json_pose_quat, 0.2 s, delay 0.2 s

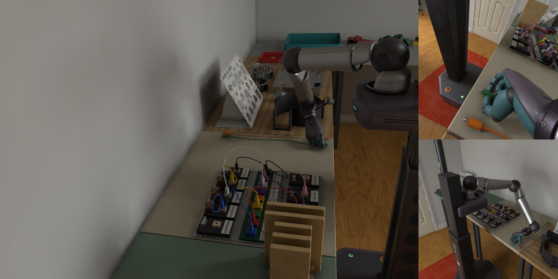R 236 -293 -3, -34 -2 -94, -6 100 0, 3, tips 17 32 106, 18 58 107, 6 44 69, -10 40 61, -21 40 55. Base. Camera 279 1360 885, 25 -85 -46, -97 -25 -6
{"arm": {"position": [0.236, -0.293, -0.003], "rotation": [0.175, 0.027, -0.984, 0.006], "gripper": 0.003, "thumb": [0.017, 0.032, 0.106], "index": [0.018, 0.058, 0.107], "middle": [0.006, 0.044, 0.069], "ring": [-0.010, 0.040, 0.061], "little": [-0.021, 0.040, 0.055]}, "base": [0.000, 0.000, 0.000]}

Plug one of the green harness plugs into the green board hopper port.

{"arm": {"position": [0.238, -0.279, 0.048], "rotation": [0.176, 0.029, -0.984, 0.002], "gripper": 0.000, "thumb": [0.018, 0.034, 0.105], "index": [0.019, 0.054, 0.106], "middle": [0.006, 0.044, 0.066], "ring": [-0.010, 0.041, 0.059], "little": [-0.021, 0.041, 0.053]}}
